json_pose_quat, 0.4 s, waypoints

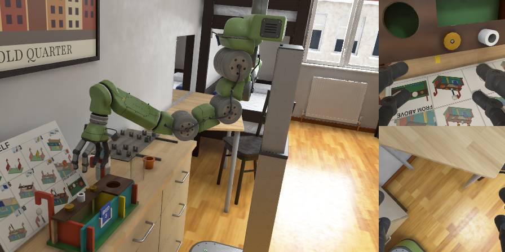R 161 -722 225, 34 -28 -90, -71 -71 -5, 126, tips 18 -74 147, 18 74 147, -18 74 147, -18 -74 147. L 481 493 170, 8 22 -97, 14 96 23, 77, tips 19 46 146, 18 -47 147, -18 -46 147, -18 47 147. Base. Camera -92 1393 686, 24 -92 -32, -96 -28 9
{"right": {"position": [0.161, -0.722, 0.225], "rotation": [0.064, 0.898, -0.378, 0.218], "gripper": 0.126, "thumb": [0.018, -0.074, 0.147], "index": [0.018, 0.074, 0.147], "middle": [-0.018, 0.074, 0.147], "ring": [-0.018, -0.074, 0.147]}, "left": {"position": [0.481, 0.493, 0.170], "rotation": [0.032, 0.072, 0.990, 0.113], "gripper": 0.077, "thumb": [0.019, 0.046, 0.146], "index": [0.018, -0.047, 0.147], "middle": [-0.018, -0.046, 0.147], "ring": [-0.018, 0.047, 0.147]}, "base": [0.000, 0.000, 0.000]}

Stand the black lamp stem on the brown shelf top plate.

{"left": {"position": [0.493, 0.478, 0.192], "rotation": [0.095, -0.142, 0.975, 0.144], "thumb": [0.019, 0.047, 0.146], "middle": [-0.018, -0.047, 0.147]}}
